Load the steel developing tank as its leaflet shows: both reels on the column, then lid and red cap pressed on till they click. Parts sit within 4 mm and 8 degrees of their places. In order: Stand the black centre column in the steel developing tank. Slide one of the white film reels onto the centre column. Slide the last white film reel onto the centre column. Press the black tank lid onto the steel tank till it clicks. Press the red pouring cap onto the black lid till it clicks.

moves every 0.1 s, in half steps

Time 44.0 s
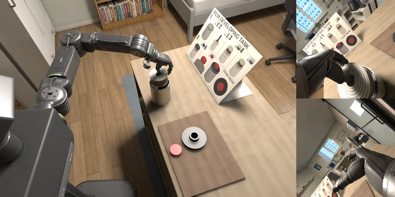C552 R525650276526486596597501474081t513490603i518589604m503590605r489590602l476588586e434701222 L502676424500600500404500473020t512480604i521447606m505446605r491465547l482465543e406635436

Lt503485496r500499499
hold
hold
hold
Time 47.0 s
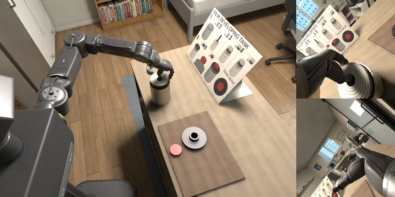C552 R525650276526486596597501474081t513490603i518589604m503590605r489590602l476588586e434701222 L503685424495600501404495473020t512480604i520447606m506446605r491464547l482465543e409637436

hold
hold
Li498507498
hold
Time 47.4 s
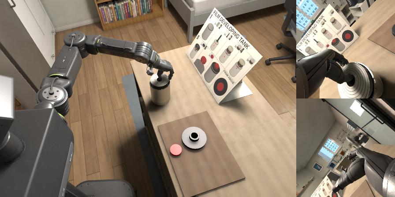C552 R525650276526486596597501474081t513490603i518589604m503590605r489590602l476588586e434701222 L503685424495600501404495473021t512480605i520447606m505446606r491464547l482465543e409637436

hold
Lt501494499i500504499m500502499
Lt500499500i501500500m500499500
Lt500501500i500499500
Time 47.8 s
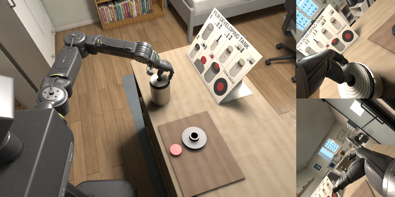C552 R525650276526486596597501474081t513490603i518589604m503590605r489590602l476588586e434701222 L503685424495600501404495473023t512481605i520446606m505445606r491464547l482465543e409637436

Lt500501500i500498500m500498500
Lt500502500i500498500m500498500
Lt500503500i500497500m500497500
Lt500508499i500489499m500491500r500501503l500502502
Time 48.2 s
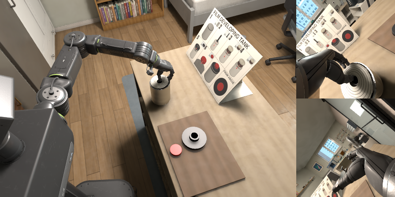C552 R525650276526486596597501474081t513490603i518589604m503590605r489590602l476588586e434701222 L503685424495600501404495473027t512483605i520443606m505443606r491464547l482465543e409637436

Lt501507499m500491499l500501502
Lt501503499r500502506l501502504
Lt501499500i500498500m500497500
L499490497r500500503l500500501
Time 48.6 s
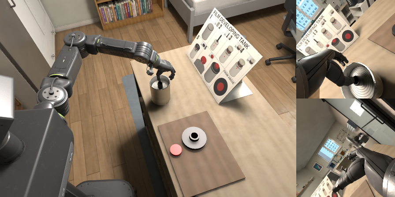C552 R525650276526486596597501474081t513490603i518589604m503590605r489590602l476588586e434701222 L503685424495600501404495473042t513489604i520434605m505434605r492466552l482467547e409637436

L499476497r500500502l500500501
L503464486498498499500r500500502l500500501
L510458468497496497500
L520470441490490494500t500505500i500495500m500495500r500500502l500500501
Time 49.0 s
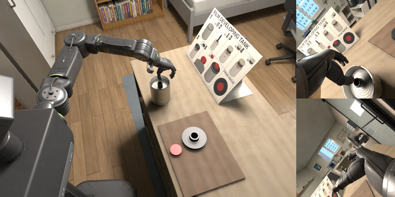C552 R525650276526486596597501474081t513490603i518589604m503590605r489590602l476588586e434701222 L504680421496600500404496472041t513487604i520434606m505434605r492466555l482467548e410637436

L530492422484484487500t500508500i500492500m500492500l500500501
L535516409476478484500m500493500l500500501
L538530401471474480500t500504500l500500501
L539532399469472480500
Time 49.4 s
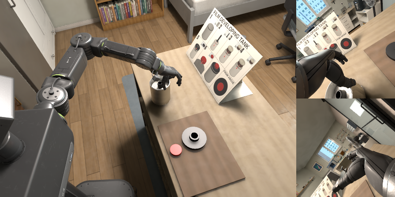C552 R525650276526486596597501474081t513490603i518589604m503590605r489590602l476588586e434701222 L510683407505599487408499461056t513495604i520426606m505426605r492466556l482467549e416639435

L537534399470472478500l501500501e551520490
L537532399470472478500e554522487
L537534399470472478500e558526484
L537534399468472477500e564530478
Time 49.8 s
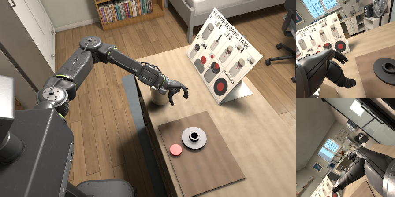C552 R525650276526486596597501474081t513490603i518589604m503590605r489590602l476588586e434701222 L517688390520594473416502446056t513495604i520426606m505426605r492466556l482467550e424642433

L537536399468472477500
L537536399470472478500
L536540400470472478500
L536544400473474481500
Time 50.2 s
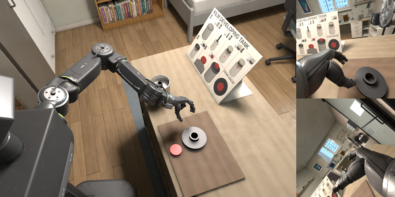C552 R525650276526486596597501474081t513490603i518589604m503590605r489590602l476588586e434701222 L524694374536585462425502433056t513495604i520426606m505426605r492466556l482467550e435649428

L537548405478480485500
L532548416487488491500
L524544437
L513532460
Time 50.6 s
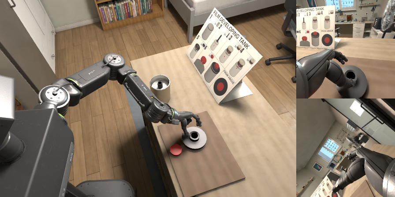C552 R525650276526486596597501474081t513490603i518589604m503590605r489590602l476588586e434701222 L530702361543580458430500428056t513495604i520426606m505426605r492466556l482467550e445658421

L503518480
hold
hold
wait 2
Lt500502500i499498500m500505499
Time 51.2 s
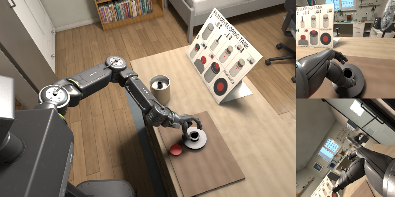C552 R525650276526486596597501474081t513490603i518589604m503590605r489590602l476588586e434701222 L530703359543580458430500428056t513495604i520426606m505426605r492466556l482467550e447660419

Lt500506500i497493500m499519492
Lt500512500i495488499m499531476
Lt500513499i495487498m500530466
Li495492498m501518467
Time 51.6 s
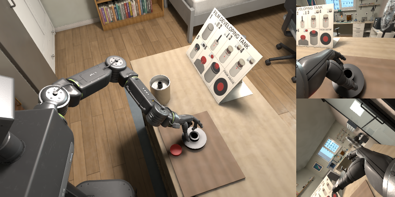C552 R525650276526486596597501474081t513490603i518589604m503590605r489590602l476588586e434701222 L530703359543580458430500428058t513506604i516415605m504457583r492466556l482467550e447660419

Lt500504499
Lm500501492
Lm500500497
L498500499t500498501i500508502
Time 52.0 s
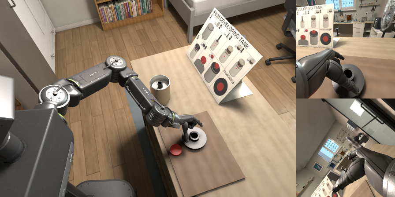C552 R525650276526486596597501474081t513490603i518589604m503590605r489590602l476588586e434701222 L530703360543580458430500428060t513510603i513412604m505463563r492466556l482467550e447660419

L499506502t500496501i500510502
L500516504t500495501i500509501
L500526504t500495501i500505500e501504498
L500534504i500504500
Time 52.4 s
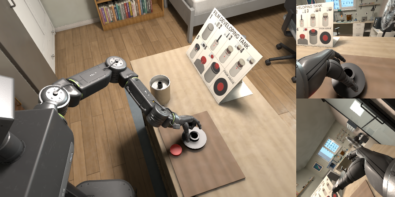C552 R525650276526486596597501474081t513490603i518589604m503590605r489590602l476588586e434701222 L530706360543580458430500428049t513505604i513422605m505463562r492466556l482467550e446660419

L499534502i500505500
L497530501i500505500
Lt500498500i500504500
L498508499i500505500
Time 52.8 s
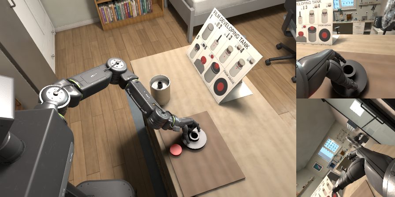C552 R525650276526486596597501474081t513490603i518589604m503590605r489590602l476588586e434701222 L530711360543580458430500428044t513502605i513428605m505463562r492466556l482467550e446662418

Lt500498499i500505500
Lt500497500i500505500
Lt500497500i500505500
Lt500496500i500505500
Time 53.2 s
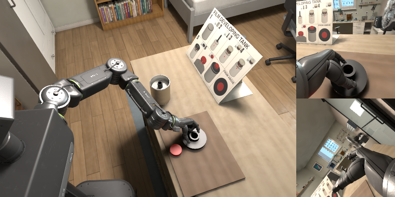C552 R525650276526486596597501474081t513490603i518589604m503590605r489590602l476588586e434701222 L530711360543580458430500428037t513499605i513434605m505463562r492466556l482467550e446662418

Li500505500
Lt500497500i500501500
Lt500497500i500499500
Lt500496500
hold
Lt500496500
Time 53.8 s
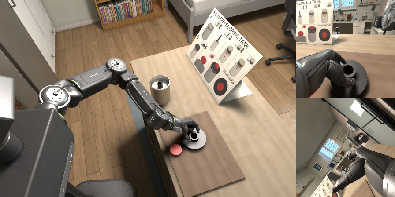C552 R525650276526486596597501474081t513490603i518589604m503590605r489590602l476588586e434701222 L530711360543580458430500428031t513493605i513435606m505463562r492466556l482467550e446662418

Lt500496500
Lt500496500
Lt500496500
Lt500498500i500503500
Lt500494499i500508499m500500499r500500498l500500499
Lt500489499i501513498m500500497l500500498
L497498501t501487498i502513497r500500497
Lt501485498i502515497m500500497l501500498
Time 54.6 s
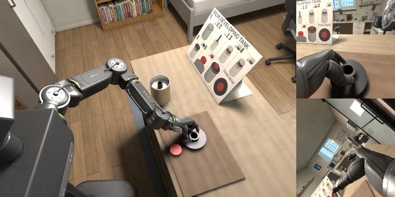C552 R525650276526486596597501474081t513490603i518589604m503590605r489590602l476588586e434701222 L530711360543580458430500428025t513489605i513438605m505463560r492466554l482467548e446662418

L497498501m500500497r500500498l501500498
Lr500500498
Lm500500497r500500498l500500498
hold
Lm500500498r500500498l500500498
Lm500500498r500500498
L498488499
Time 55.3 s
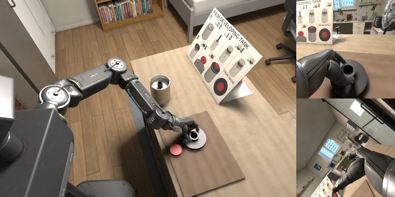C552 R525650276526486596597501474081t513490603i518589604m503590605r489590602l476588586e434701222 L530711360543580458430500428025t513488605i513438605m505463555r492466550l482467544e446662418

L498472499m500499498r500499498l500499499
L497446501
L497420503
L491394512500496500500e497454518
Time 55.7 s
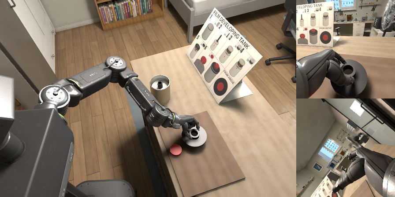C552 R525650276526486596597501474081t513490603i518589604m503590605r489590602l476588586e434701222 L530706361543580458430500428026t513488605i513438605m505462553r492465548l482466544e446660419

L484376524498492499500e488444525
L470378549500490500500r499499499l500499499
L456388571500488500500
L442414594500486500500
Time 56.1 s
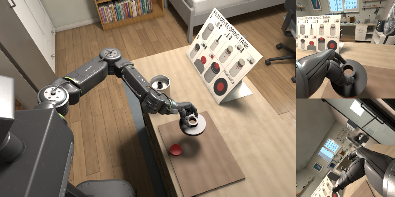C552 R525650275526486596597501474081t513490603i518589604m503590605r489590602l476588586e434701222 L527686367545580460434500425026t513488605i513438605m505462553r491465547l482465543e442651424

L434436610500484500500
L429458618500484500500
L426470624500486500500
L426476626500486500500
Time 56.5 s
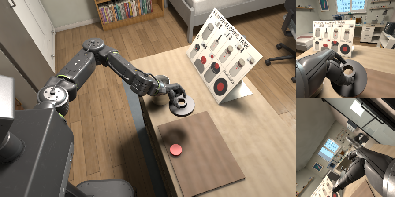C552 R525650276526486596597501474081t513490603i518589604m503590605r489590602l476588586e434701222 L516677385549580464441500420026t513488605i513438605m505462553r491465547l482465543e424643433

L426478626500486500500
L424480625500484500500
L425482623502484501500e377452502
L430488614502486501500e386460495
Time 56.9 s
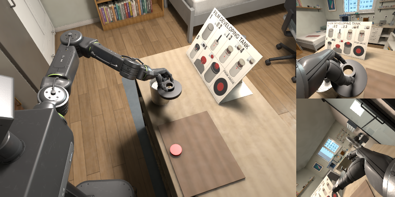C552 R525650276526486596597501474081t513490603i518589604m503590605r489590602l476588586e434701222 L506674403551579467446500416026t513488605i513438605m505462553r491465547l482465543e403634436

L438496605t502485497r500499500e404468489
L451506582
L465516557499498502500
L479522533
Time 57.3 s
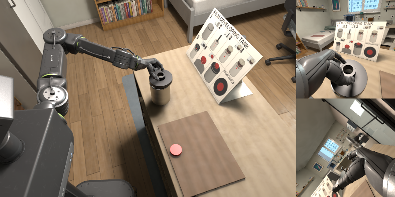C552 R525650276526486596597501474081t513490603i518589604m503590605r489590602l476588586e434701222 L496675421553580470450500413025t513488604i513438605m505462553r491464547l482465543e389630434

L488524515
L494518504
hold
hold
